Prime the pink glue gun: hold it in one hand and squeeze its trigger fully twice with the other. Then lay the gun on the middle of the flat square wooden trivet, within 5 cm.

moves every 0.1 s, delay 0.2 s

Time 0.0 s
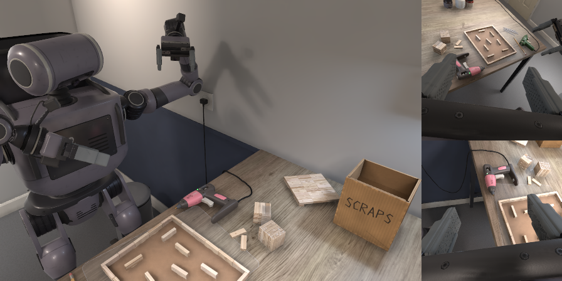C530 R435597395577553536558466426094e365625342 L473561473511541410401493485094e478602555

hold
R500497500 L500497500
R500491500e500491500 L500491500e500491500
R500482500e500482500 L500483500e501483499
R500477500e501477500 L500477500e498476502
R500476500e502476500 L500475500e495474504
R500477500e501477500 L500477500e497476502
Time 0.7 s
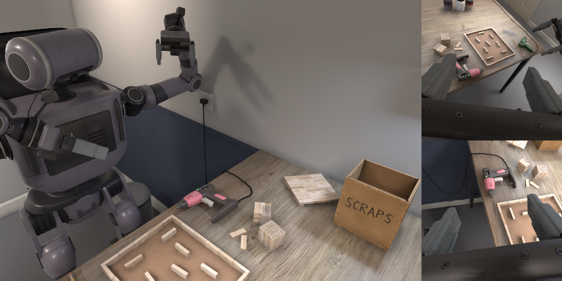C530 R435589395577553536558466426094e366618342 L473554473511541410401493485094e477595555

R500480500e500480500 L500480500e501481499
R500484500e498483500 L500484500e504485497
R500488500e497488500 L500489500e507491494
R500496500 Le505497495
hold
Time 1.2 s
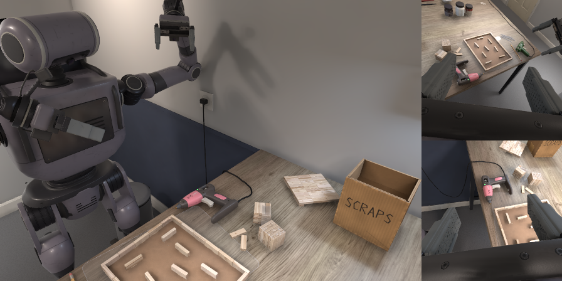C530 R435579395577553536558466426094e365608342 L473543473511541410401493485094e477585555

hold
L500499500
hold
L501505496501502500474
L503520488502507499500
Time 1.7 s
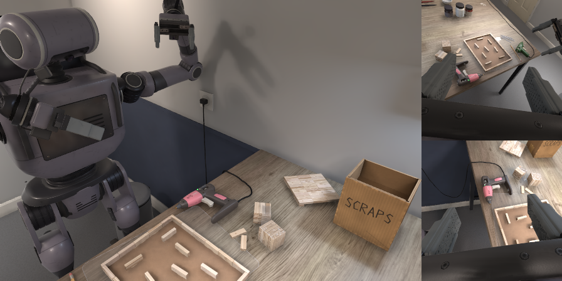C530 R435579395577553536558466426094e365608342 L473544473511541410401493485094e478585554

L506534480503511498500
L508541476504513497500
L508544475504514497500
L507545474504514497500
L508546474504515497500
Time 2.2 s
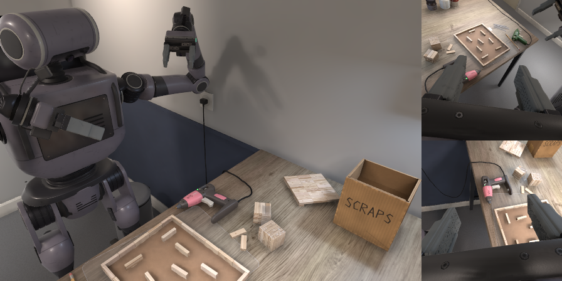C530 R435579395577553536558466426094e365608342 L478564461492547412400497507068e486601543

L508545475505515497500
L508544476505514497500
L508544476504514497500
L509544475504514498500
L510544475504514497500
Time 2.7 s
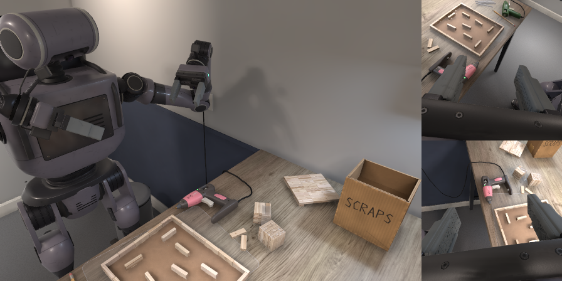C530 R435579395577553536558466426094e365608342 L482587449473554420405500532068e487616533

L510544476504514497500
L510544477505514497500
L510545476505514497500
L510545476504514496500e501513470
L509541478504513497500
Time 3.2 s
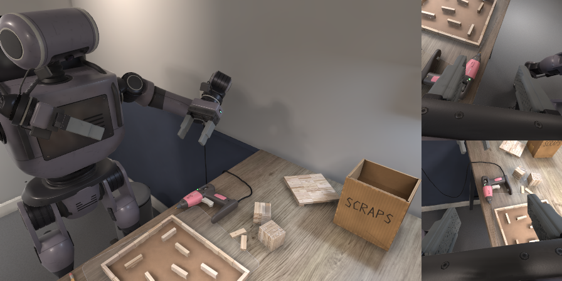C530 R435579395577553536558466426094e365608342 L488612435455562436418500557068e488624521

L508536481504511497500
L507526486502508497500
L503513493501504499500
hold
hold
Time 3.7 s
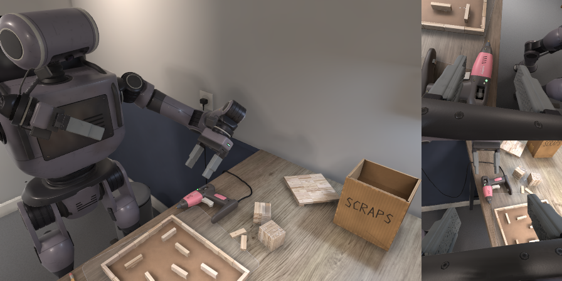C530 R435579395577553536558466426094e365608342 L492629426446567448430500572068e489627509

hold
hold
L497515493
L493531486
L490537482
L489534483
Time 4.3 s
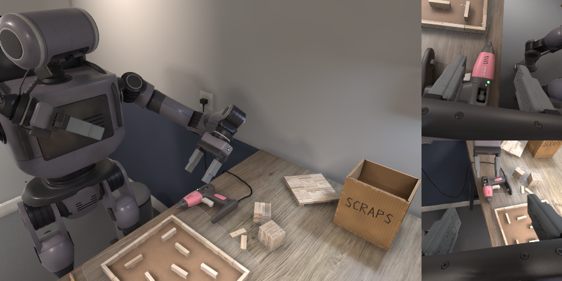C530 R435579395577553536558466426094e365608342 L490636423447567448430499571068e487630508

L488527486
L490519489
L494510494
hold
hold
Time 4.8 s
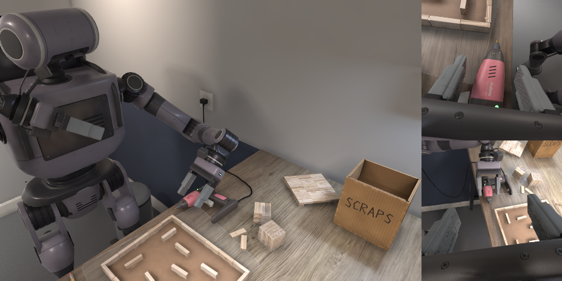C530 R435579395577553536558466426094e365608342 L485649416447567448430499571068e484635505

L501501501
L501503500500499500460
L501502500499499500460
L501500500499500500460
L500499500500500500460
L500500500500500500490
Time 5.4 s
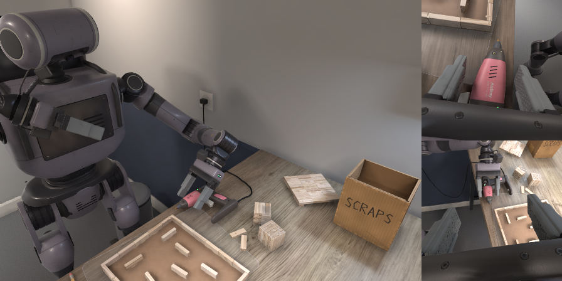C530 R435579395577553536558466426094e365608342 L485650416447567447429500571050e483635506

L500500500500500499490
R501500501500500500488 L500497500500500500490
R505503503502501500500 L500486500
R509505506504502499500 L501472499501499501500e505493493
R511507508506503499500 L501464499503495504500
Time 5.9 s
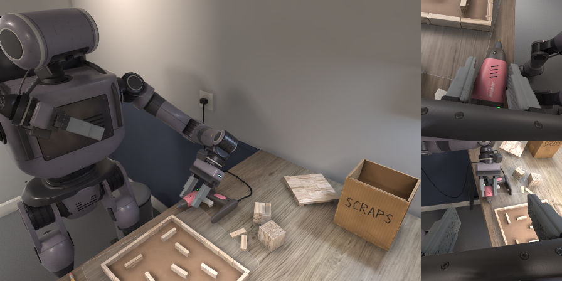C530 R436580396577553536558467425085e366608342 L485647416447566447429500571043e484635505

R513508509506503499500 L501462497504491508500
R515509509506503499500 L502470497505489511500
R516509510507503499500 L502477497505488512500
R515509510507504499500 L502483496505488511500
R515509510507504499500 L502484496505488511500
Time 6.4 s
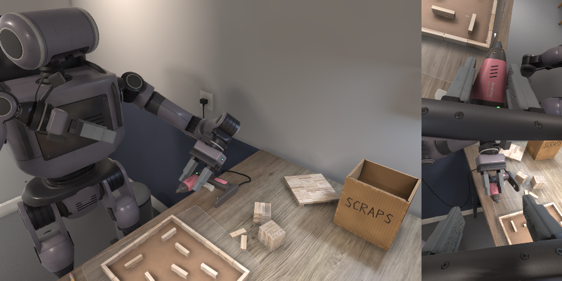C530 R443584400579548538553475419082e369614346 L486631415445563444421484560043e487630502

R516509510508504498500 L502485496505488511500
R516509510508504498500 L503485496505488511500
R515509510507503499500 L503485496505488511500
R516509511507503499500 L503485496505488512500
R516509510507504499500 L503485497505488512500
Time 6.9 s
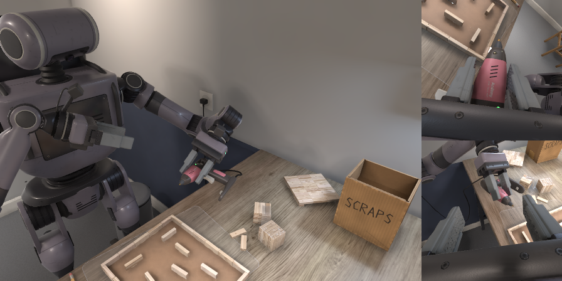C530 R451589406583541538547486413082e373621351 L488623413446556437416461538043e488629501

R515509509507504499500 L502485497506488511500
R515509510507504499500 L502485496506488511490
R516509510507504498500 L503485496505488511490
R516509510507503498500 L503486497505488512490
R515509510507503499500 L503485497505488512490
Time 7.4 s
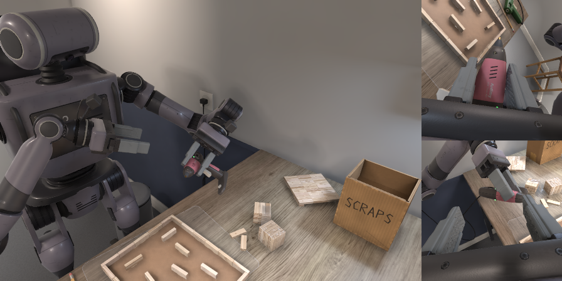C530 R460594411586534537540497409082e377629358 L489615410449551431421440514040e489627501

R516509509508504499500 L503485496506488511500
R516509510507504499500 L503485496506488511500e502497496
R515508509507504499500 L503486497506488512500
R514508509507503499500 L503486497505488512500
R513508508506503499500 L503486497505488511500
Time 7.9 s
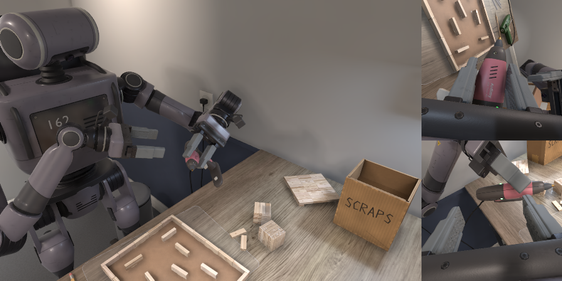C530 R470600417590527535533511406082e380636367 L491606408455547424439422488040e490625500

R512507507505503499500 L503486497505488511500
R511506507505503499500 L503488497505490510500
R509505506504502499500 L502490497504492508500
R505503503502501499500 L501494498503495505500
L500498500
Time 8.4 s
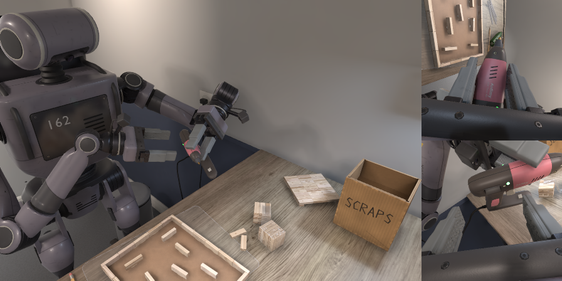C530 R476603421592522533529519406082e381640375 L493599407462545420458414472040e492622500

hold
hold
hold
hold
hold
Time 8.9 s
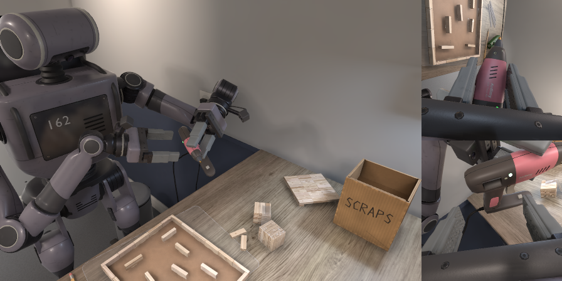C530 R477604422592521533529520406082e381641375 L493599407463546419461413469040e492622500

hold
hold
hold
hold
hold
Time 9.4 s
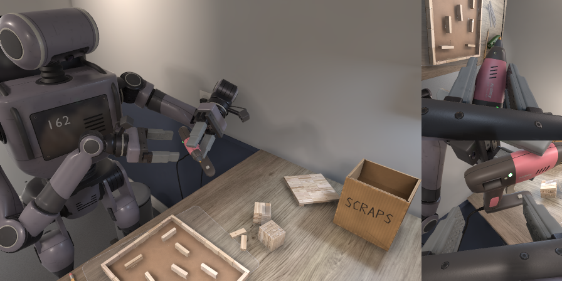C530 R477604422592521533529520406082e381641375 L493599407463546419461413469040e492622500

hold
hold
hold
hold
hold
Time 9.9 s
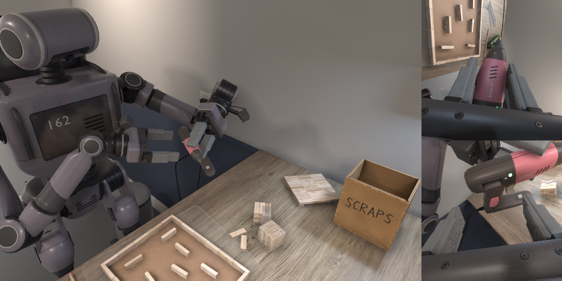C530 R477604422592521533529520406082e381641375 L493599407463546419461413469040e492622500

hold
hold
hold
hold
hold
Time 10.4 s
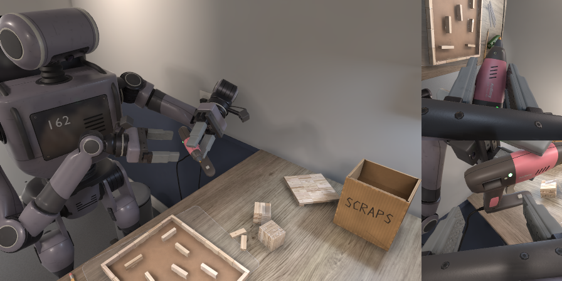C530 R477604422592521533529520406082e381641375 L493599407463546419461413469040e492622500

R509505500498496498500
R520510501495493497500
R527512503495494497500
R528509507497496497500
R524507509
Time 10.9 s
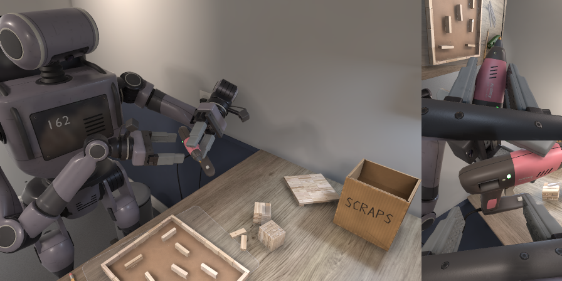C530 R483607422590520538535515408082e383638374 L493599406463546419461413469040e492622500

R518504508500499499500
R510502504
hold
hold
R500500500500500500460
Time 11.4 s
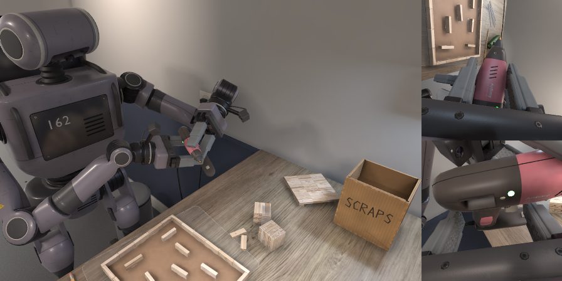C530 R493610426590519540538513408082e387636377 L493599407463546419461413469040e492622500

R500500500500500500460
R500500500499500500460
R500500500499500500460
R500500499500501500490
R500500499499501500490 L500501500503498502500
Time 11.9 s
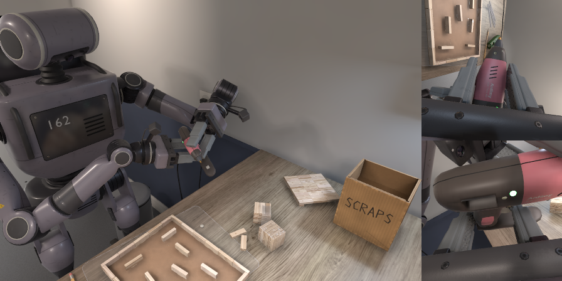C530 R493610426589519541539513409051e387636377 L493598407462544419460413471040e492622500

R500500499499501500490 L501500500
R500500499498501499490 L501500501503497502500
R501500499498501499500
R501500499
hold
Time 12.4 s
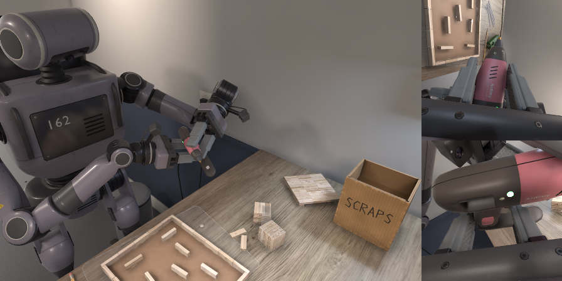C530 R492609426589519542540514409050e387635376 L493598407462545419461413470040e492622500

hold
hold
R500500499498502499529
L500500500
hold
hold
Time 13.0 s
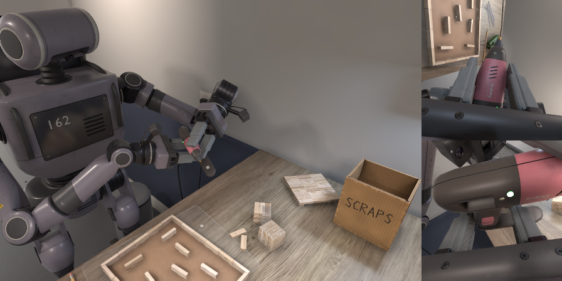C530 R493610425589519541539514409057e387636376 L493599407462545419461413470040e492622500

L500499500502499500500
hold
L500500500499501500500
L500500500
hold
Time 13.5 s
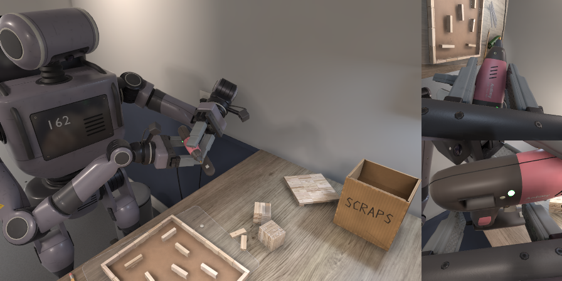C530 R493610426590519540538512408079e387636377 L493599407463546419462413468040e492622500

R500500500500500500460
R500500500500500500460 L500499500500500499500
R500500500500500500460
R500500500500500500460 L500500500500500500500
R501501498499501500490
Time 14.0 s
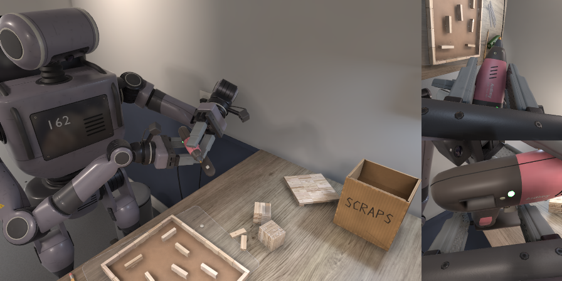C530 R492609426589519540539513409051e387636377 L493598407463545419461413470040e492622500

R500500499499501499490 L500500500503498502500
R500499499499501499490 L500500501
L500500501503498502500
R501500499 L501500501503498502500
hold
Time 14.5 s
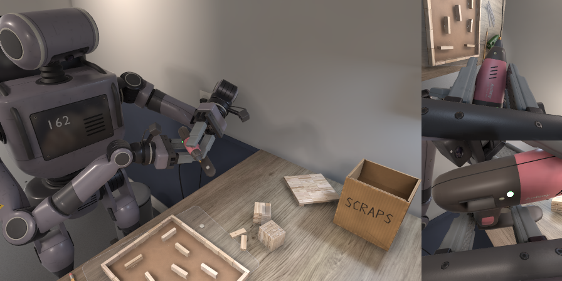C530 R492609426589519542539514409050e387636376 L493598406462545419461413470040e492622500

L500500500
hold
hold
hold
hold
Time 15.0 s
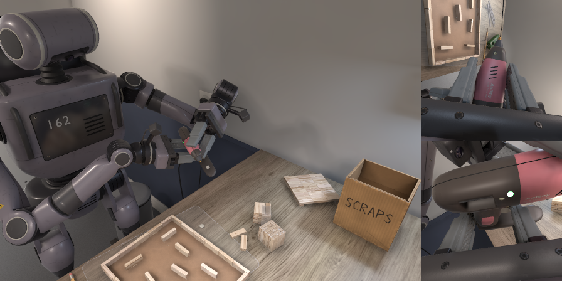C530 R492609426589519542539515409050e387636376 L493598406462545419461413470040e492622500

hold
R501500499498502499532
hold
hold
R499499503498501499500
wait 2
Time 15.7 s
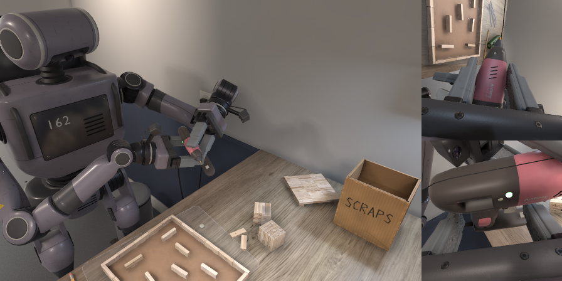C530 R493609426590519540538513409082e387636377 L493599406463546419463413468040e492621500

R494499497 L500500500499501499500
R479496491
R466493485
R462492484
R466493485 L506502501501500498500
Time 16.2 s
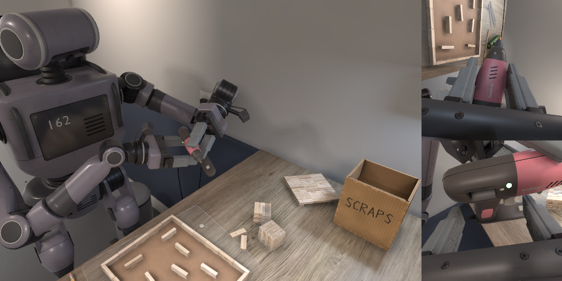C530 R484608422590519540538512408082e382638373 L493599406463546419461413469040e492622500

R473494489 L522510504504499492500
R481496492 L538517506506498487500
R491498496 L548521507507498485500
L552522507508497484500
R500500500 L554523508508497483500
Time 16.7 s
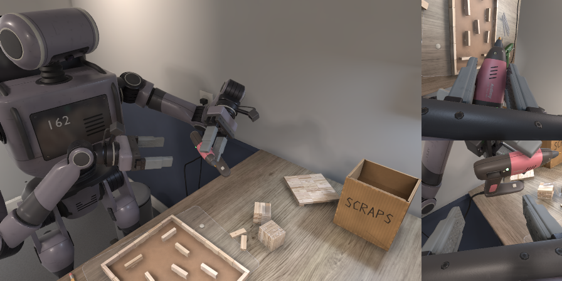C530 R471605416590519540538512408082e373640367 L510607409475559423446425461040e494618501

L554523508508497482500
L553522508508497482500
L554522509508497482500
L554522509508497483500
L552522508508497483500
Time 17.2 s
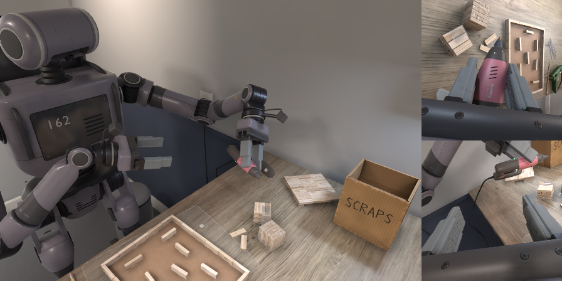C530 R471605416590519540538512408082e373640367 L537618414497573432430450449040e496611500

L552523508508497482500
L550522508508498482500
L550522507508498482500
L547522506507497483500
L543523506506497485500
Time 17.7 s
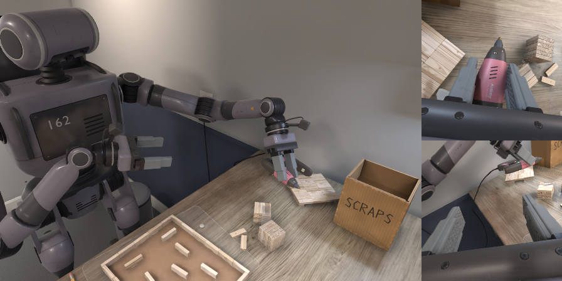C530 R471605416590519540538512408082e373640367 L564632419524579444421483441040e497607494

L535521505504498490500
L522519502502499495500
L512515500501500498500
L505508499
hold
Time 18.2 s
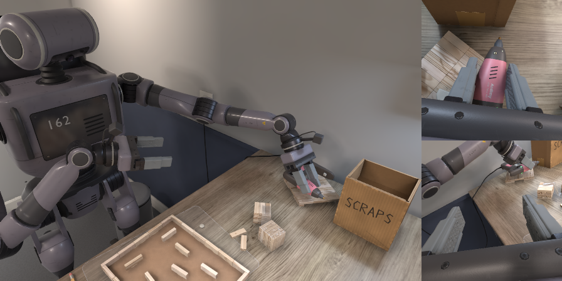C530 R471605416590519540538512408082e373640367 L580644422538578450421499438040e496603484

hold
hold
hold
hold
hold
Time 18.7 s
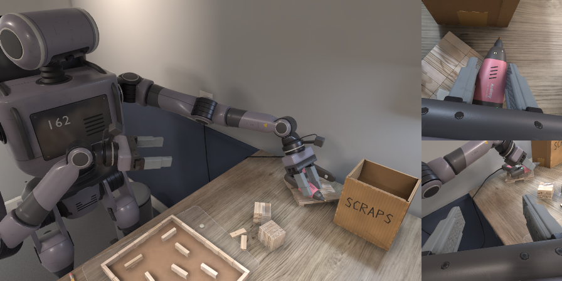C530 R471605416590519540538512408082e373640367 L580644421538578450421499438040e496603483

hold
hold
L500501501
L500503501
L500504500
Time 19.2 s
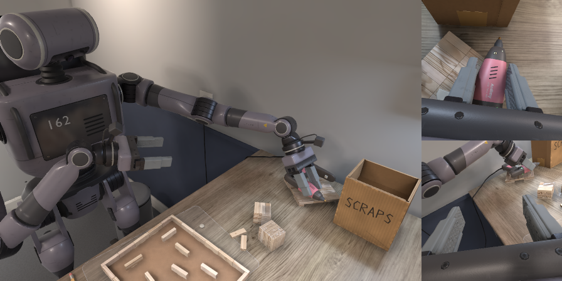C530 R471605416590519540538512408082e373640367 L580645422538578450421499438040e496603483

L499504499
L499505500
L500505501
L501504501500500499528
L500500500500500500500
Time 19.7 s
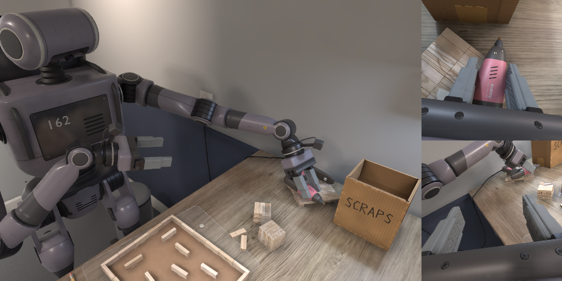C530 R471605416590519540538512408082e373640367 L580647421538578450421498438040e496604483

hold
hold
hold
hold
hold
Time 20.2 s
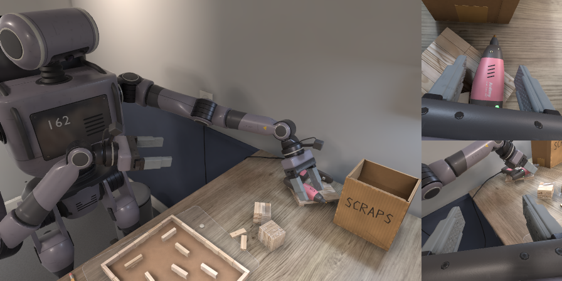C530 R471605416590519540538512408082e373640367 L580647421538578450421498438068e496604483

L497489503
L494477506
L492470509
L492466509500500501526
L493464509
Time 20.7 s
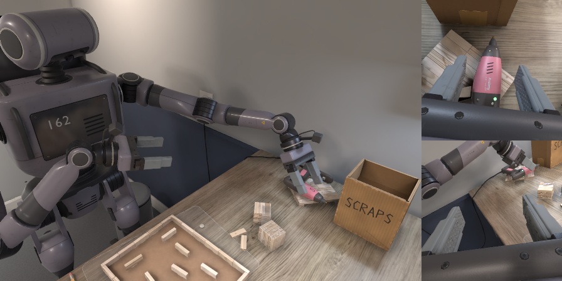C530 R471605416590519540538512408082e373640367 L578639424538578450422499438068e497605490

L494466509500500500500
L495471507
L496477506
L497488503
L499496501
